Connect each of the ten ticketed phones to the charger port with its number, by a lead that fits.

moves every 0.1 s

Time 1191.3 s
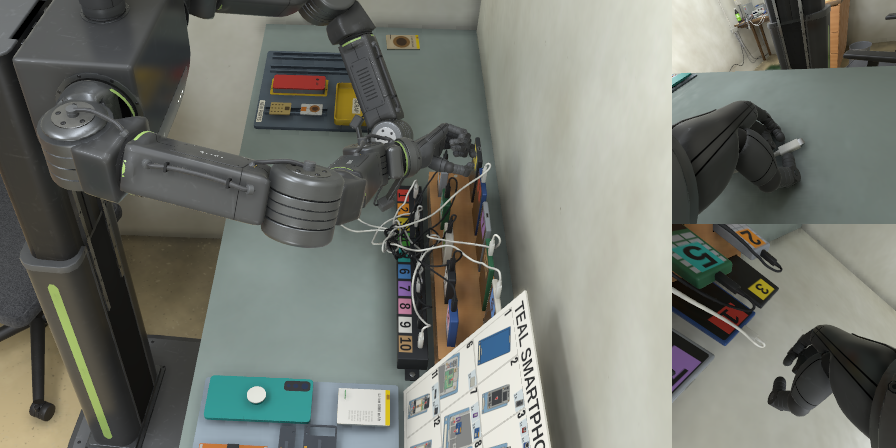C544 R562716510597514479522500598009t514524590i515555591m505536563r492534556l482533550e491670436 L497775549473591530574500567009t514476590i515445591m505463563r492466556l482468550e497686594

Lt500495500i500505500
hold
hold
Li501504500
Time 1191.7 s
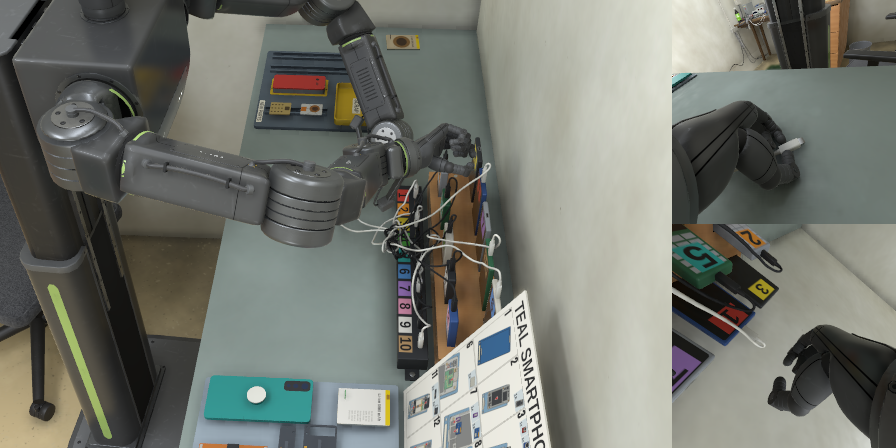C544 R562716510597514479522500598009t514524590i515555591m505536563r492534556l482533550e491670436 L497775549473591530574500567004t515473590i515449591m505463563r492466556l482468550e497686594

Li500504501
Li500504501
Lt500502500i500501500
Lt500499499i500502498m500500498r500500498l500499499
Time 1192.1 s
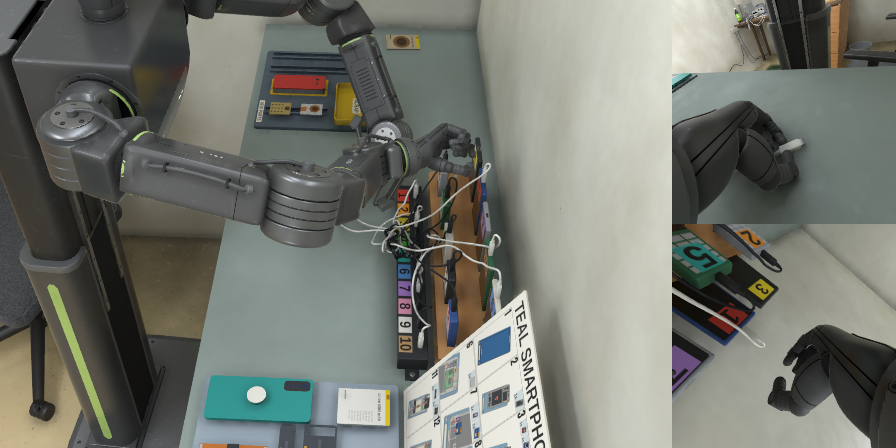C544 R562716510597514479522500598009t514524590i515555591m505536563r492534556l482533550e491670436 L497775549473591530574500567003t515473590i515452592m505463563r492466556l482468550e497686594

Lt501497498i501503497m500500497l500500498
Lt500497498r500500497
Lt500496499i501504499m500500497l501500498
L499500500m500500497r500500498l501500498
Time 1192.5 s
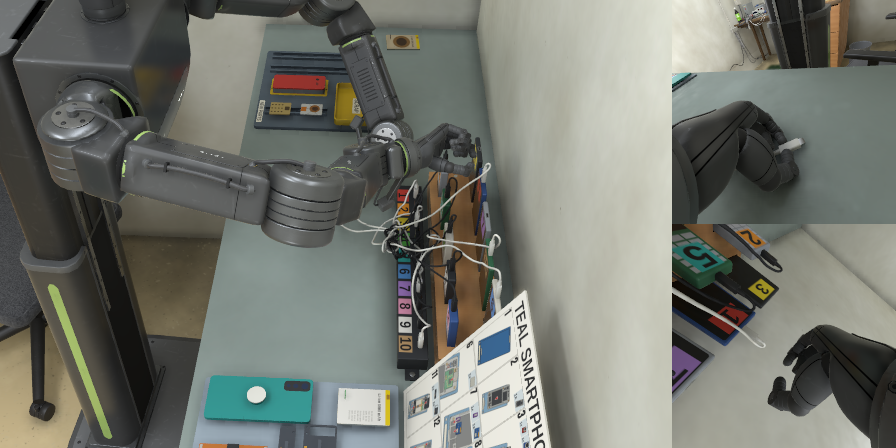C544 R562716510597514479522500598009t514524590i515555591m505536563r492534556l482533550e491670436 L497775549473591530574500567001t515472589i516452591m505463559r492466553l483467548e497686594

Lr500500498
Lt500495499m500500497r500500498l500500498
hold
Lm500500497r500500498l500500498
Lt500494498i500506498r500500498l500499498
L498498501t501489495i502510495m500499498l500499499
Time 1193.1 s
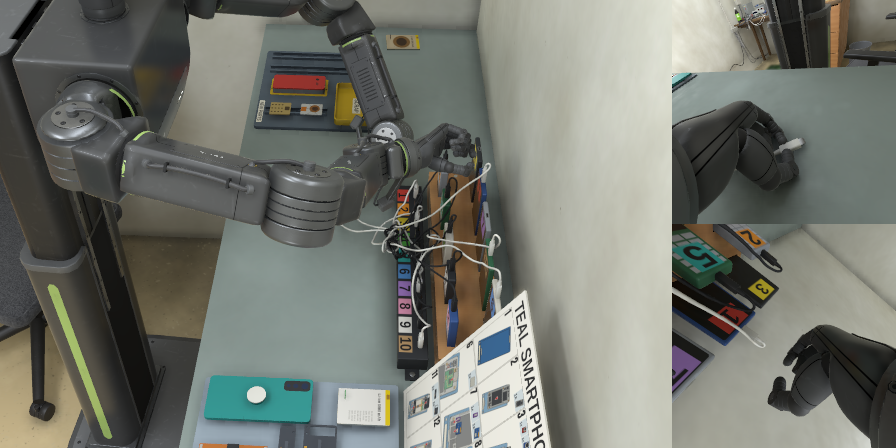C544 R562716510597514479522500598009t514524590i515555591m505536563r492534556l482533550e491670436 L497775549473591530574500567001t515472590i516452591m505463555r492466550l482467545e497686594

L496495502500499500500t501486493i502513492r500499498l500499499
L494491504i501514491l500499499
L492487506t502488494i497511493m500500499e499488509
L489484509500498500500t503493497i499507496r500499499
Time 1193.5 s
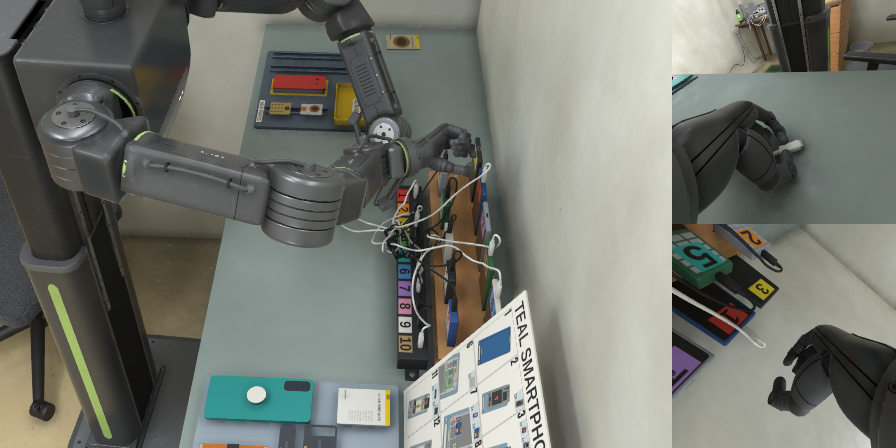C544 R562716510597514479522500598009t514524590i515555591m505536563r492534556l482533550e491670436 L496773550473591530574500568001t514471590i517452592m505462553r492465548l482466543e496685596

L485483512l500499499
L479484517500498500500i501507496
L474488520r499499499
L473491521
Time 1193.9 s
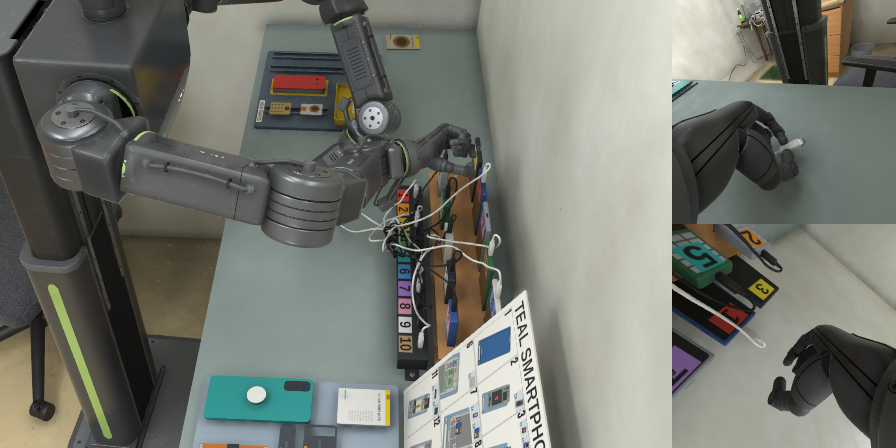C544 R562716510597514479522500598009t514524590i515555591m505536563r492534556l482533550e491670436 L491768554472592529572500569001t515471590i517452592m505463553r492465547l482465542e493680604

L476493518501499501500
L484495511
hold
hold
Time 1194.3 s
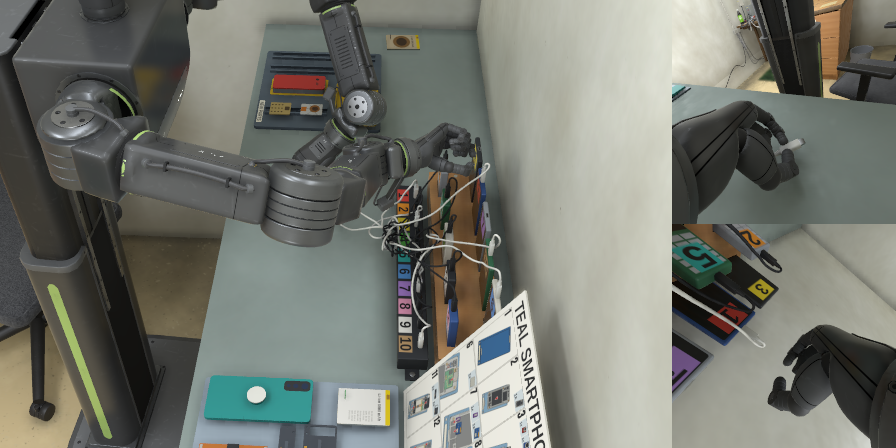C544 R562716510597514479522500598009t514524590i515555591m505536563r492534556l482533550e491670436 L484766560472591529572500570001t515471590i516452592m505463553r491464547l482465542e489678609

hold
hold
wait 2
L496499502
L492499504500499500500
